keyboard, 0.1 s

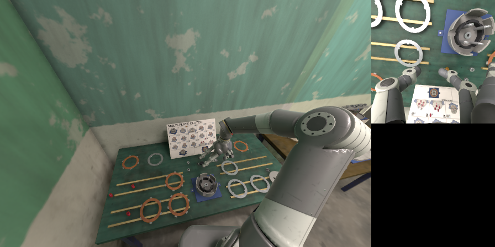R 224 715 515, 0 100 -1, -97 0 -25, 42, tips 0 -42 176, 30 125 157, 0 23 178, -30 125 157. Base. Camera 865, 0 63 78, 100 0 0

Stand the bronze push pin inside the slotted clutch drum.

> a16 f15 w7 q1 x12 thumb 0 3 0
